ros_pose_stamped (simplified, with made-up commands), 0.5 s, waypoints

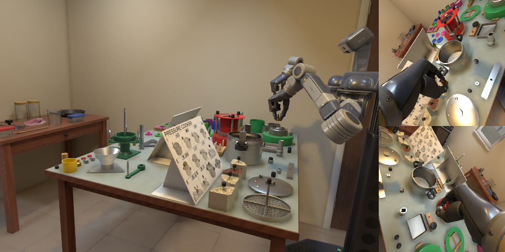R 387 -219 361, 0 0 -100, 80 60 0, 2, tips 16 35 125, 16 59 126, 7 45 63, -10 43 56, -22 42 51. L 369 198 296, -1 0 -100, -79 62 1, 5, tips 15 -33 123, 16 -60 125, 6 -45 62, -10 -43 56, -22 -42 51. Base. Camera 368 1457 493, 32 -92 -21, -94 -33 4
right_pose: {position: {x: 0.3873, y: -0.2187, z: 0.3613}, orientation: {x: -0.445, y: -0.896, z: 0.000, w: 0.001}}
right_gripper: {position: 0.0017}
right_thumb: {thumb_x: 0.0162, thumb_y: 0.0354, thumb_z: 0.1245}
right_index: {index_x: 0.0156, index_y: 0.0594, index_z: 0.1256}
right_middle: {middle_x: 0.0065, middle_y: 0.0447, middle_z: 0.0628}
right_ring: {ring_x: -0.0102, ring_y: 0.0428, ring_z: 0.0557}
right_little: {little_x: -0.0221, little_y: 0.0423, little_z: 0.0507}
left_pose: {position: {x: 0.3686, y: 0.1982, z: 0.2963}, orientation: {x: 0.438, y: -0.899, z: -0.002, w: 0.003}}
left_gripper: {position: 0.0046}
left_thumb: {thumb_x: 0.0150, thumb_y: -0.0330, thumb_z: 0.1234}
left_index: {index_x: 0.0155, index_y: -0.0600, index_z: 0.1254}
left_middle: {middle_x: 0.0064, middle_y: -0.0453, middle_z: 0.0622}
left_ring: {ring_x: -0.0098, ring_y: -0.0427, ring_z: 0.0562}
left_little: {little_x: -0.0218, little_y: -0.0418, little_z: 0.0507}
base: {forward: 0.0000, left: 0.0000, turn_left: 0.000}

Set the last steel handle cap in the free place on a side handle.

right_pose: {position: {x: 0.5054, y: -0.1460, z: 0.2331}, orientation: {x: -0.482, y: -0.876, z: -0.002, w: -0.002}}
right_gripper: {position: 0.0000}
right_thumb: {thumb_x: 0.0164, thumb_y: 0.0485, thumb_z: 0.1203}
right_index: {index_x: 0.0185, index_y: 0.0452, index_z: 0.1208}
right_middle: {middle_x: 0.0064, middle_y: 0.0442, middle_z: 0.0630}
right_ring: {ring_x: -0.0103, ring_y: 0.0430, ring_z: 0.0555}
right_little: {little_x: -0.0214, little_y: 0.0418, little_z: 0.0510}
left_pose: {position: {x: 0.3679, y: 0.1070, z: 0.1311}, orientation: {x: 0.438, y: -0.899, z: -0.007, w: 0.008}}
left_gripper: {position: 0.0000}
left_thumb: {thumb_x: 0.0160, thumb_y: -0.0439, thumb_z: 0.1199}
left_index: {index_x: 0.0177, index_y: -0.0481, index_z: 0.1209}
left_middle: {middle_x: 0.0064, middle_y: -0.0454, middle_z: 0.0622}
left_ring: {ring_x: -0.0100, ring_y: -0.0425, ring_z: 0.0560}
left_little: {little_x: -0.0215, little_y: -0.0418, little_z: 0.0507}
